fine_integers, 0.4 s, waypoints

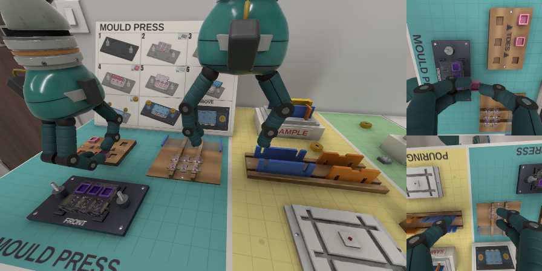R 366 -92 118, 0 0 -100, 34 94 0, 79, tips 0 -49 145, 12 47 147, -12 47 147. L 426 117 62, 1 1 -100, 92 -40 1, 11, tips 0 16 130, 12 -12 131, -12 -12 131. Base. Head -12 34. Camera 195 -18 242, 81 -17 -57, -20 -98 0
36554,-9213,11769,-5412,-30942,-12,7913,0,-4875,14549,1152,4749,14677,-1151,4747,14683,42597,11709,6225,26248,17251,227,1067,0,1565,12983,1151,-1208,13120,-1152,-1216,13091,0,0,0,-2017,6012

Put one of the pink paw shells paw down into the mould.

36570,-9226,11795,-5412,-30951,-8,7948,0,-4876,14543,1152,4787,14676,-1151,4784,14682,36025,11682,4483,25809,17992,153,0,0,1012,12693,1151,-781,12893,-1152,-799,12905,-10,0,-2,-2012,6011
